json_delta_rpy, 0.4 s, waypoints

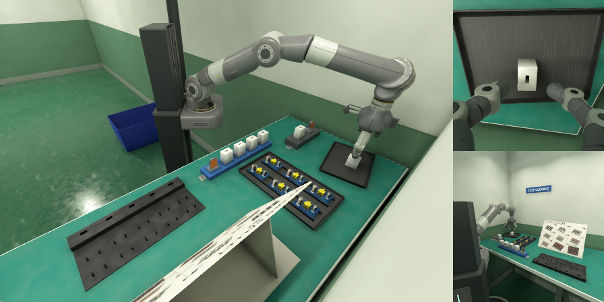R 699 -349 91, 2 3 -100, 65 76 4, 48, tips 0 -36 176, 30 125 156, 0 34 178, -30 124 157. Base. Camera 191 -987 564, 0 80 -61, 100 0 0

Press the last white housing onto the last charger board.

{"arm": {"position": {"x": 0.0, "y": 0.0, "z": -12.0}, "rotation": {"roll": -0.2, "pitch": -0.5, "yaw": -0.2}, "thumb": {"thumb_x": 0.0, "thumb_y": -0.1, "thumb_z": -0.1}, "index": {"index_x": 0.0, "index_y": 0.1, "index_z": -0.1}, "middle": {"middle_x": 0.0, "middle_y": 0.1, "middle_z": -0.1}, "ring": {"ring_x": 0.0, "ring_y": -0.5, "ring_z": 0.3}}, "base": {"forward": 0.1, "left": 0.0, "turn_left": 0.0}}
